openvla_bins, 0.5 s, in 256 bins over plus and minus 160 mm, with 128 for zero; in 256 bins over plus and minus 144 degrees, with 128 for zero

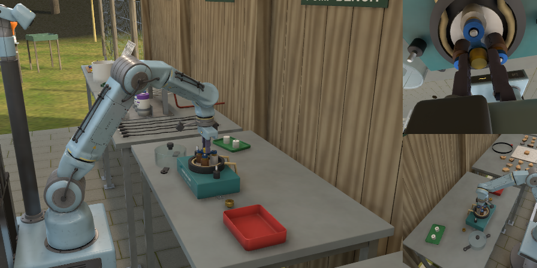R 15 49 1528, 1 95 32, 33 30 -90, 21. Base. Camera 671, -1 -95 -32

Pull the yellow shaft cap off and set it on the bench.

128 119 125 128 128 128 46 128 128 128
